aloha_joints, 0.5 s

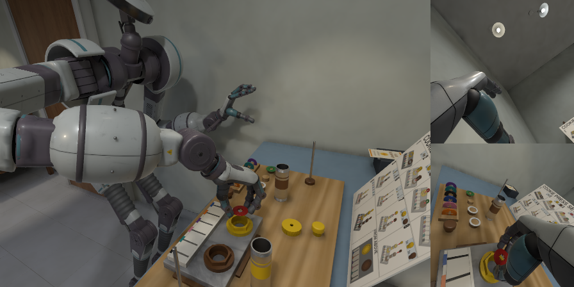R joints 125 64 -114 119 78 -35 9, 646 -191 103, 2 3 -100, 64 77 3, 38, tips 22 28 153, 34 86 155, 9 86 155. L joints -9 13 17 141 12 21 5, 477 312 249, 100 -1 -2, -2 9 -100, 119, tips 21 14 152, 30 -130 154, 6 -130 154. Torso joints 422. Base. Camera 876 -690 543, -47 79 -40, 87 49 -5
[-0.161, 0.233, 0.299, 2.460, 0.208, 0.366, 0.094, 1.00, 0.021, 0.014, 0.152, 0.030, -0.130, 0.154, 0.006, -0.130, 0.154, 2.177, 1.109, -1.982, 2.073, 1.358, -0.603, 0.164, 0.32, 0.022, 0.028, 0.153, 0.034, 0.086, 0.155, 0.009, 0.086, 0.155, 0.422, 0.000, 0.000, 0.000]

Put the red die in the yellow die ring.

[-0.160, 0.232, 0.299, 2.460, 0.208, 0.365, 0.093, 1.00, 0.021, 0.013, 0.152, 0.030, -0.130, 0.154, 0.006, -0.130, 0.154, 2.154, 1.104, -1.985, 2.058, 1.356, -0.590, 0.142, 0.19, 0.021, 0.032, 0.153, 0.033, 0.085, 0.155, 0.009, 0.084, 0.154, 0.422, 0.000, 0.000, 0.000]
